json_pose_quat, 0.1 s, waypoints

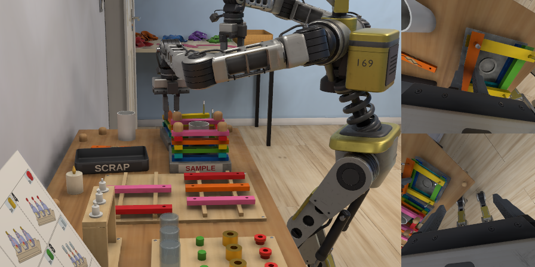R 402 -30 243, 0 0 -100, 0 -100 0, 110. L 494 210 85, 0 0 -100, -74 -67 0, 21. Base. Camera -416 1614 509, 48 -83 -28, -87 -50 1
{"right": {"position": [0.402, -0.030, 0.243], "rotation": [0.000, -1.000, 0.000, 0.000], "gripper": 0.110}, "left": {"position": [0.494, 0.210, 0.085], "rotation": [0.000, -0.914, 0.405, 0.001], "gripper": 0.021}, "base": [0.000, 0.000, 0.000]}

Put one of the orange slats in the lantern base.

{"left": {"gripper": 0.032}, "base": [0.000, 0.000, -0.001]}
